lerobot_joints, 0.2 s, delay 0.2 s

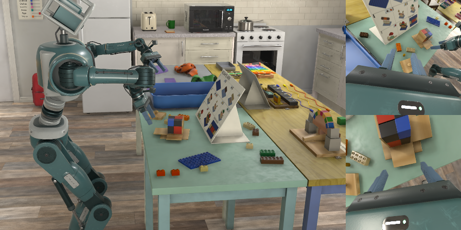R joints 90 14 -109 112 -122 86 122, 423 -33 76, 44 -14 -89, -32 -95 -1, 89. L joints 65 72 -58 95 -58 57 -48, 529 287 250, 42 -71 -56, -86 -51 0, 42. Torso joints 387. Base. Camera 82 -2049 797, 21 92 -32, 98 -22 1
{"right_j1.pos": 89.9, "right_j2.pos": 14.4, "right_j3.pos": -109.2, "right_j4.pos": 112.0, "right_j5.pos": -122.1, "right_j6.pos": 85.9, "right_j7.pos": 122.1, "right_grip.pos": 81, "left_j1.pos": 65.1, "left_j2.pos": 71.9, "left_j3.pos": -57.9, "left_j4.pos": 94.6, "left_j5.pos": -58.2, "left_j6.pos": 57.1, "left_j7.pos": -48.4, "left_grip.pos": 39, "t1.pos": 386.6, "forward.pos": 0.0, "left.pos": 0.0, "turn_left.pos": 0.0}

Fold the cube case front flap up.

{"right_j1.pos": 87.1, "right_j2.pos": 15.1, "right_j3.pos": -111.8, "right_j4.pos": 108.4, "right_j5.pos": -125.9, "right_j6.pos": 82.1, "right_j7.pos": 120.0, "right_grip.pos": 89, "left_j1.pos": 65.1, "left_j2.pos": 71.9, "left_j3.pos": -57.9, "left_j4.pos": 94.6, "left_j5.pos": -58.2, "left_j6.pos": 57.1, "left_j7.pos": -48.4, "left_grip.pos": 39, "t1.pos": 386.6, "forward.pos": 0.2, "left.pos": -0.1, "turn_left.pos": 0.0}
